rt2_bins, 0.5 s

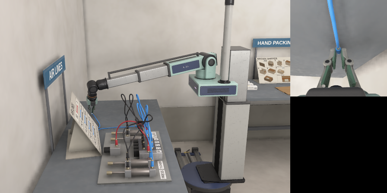R 913 101 860, 12 -36 -93, 95 31 0, 11. Base. Camera 632 2211 1591, -5 -96 -28, -100 6 -1

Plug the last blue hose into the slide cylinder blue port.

0 85 134 118 103 120 87 187 128 128 128
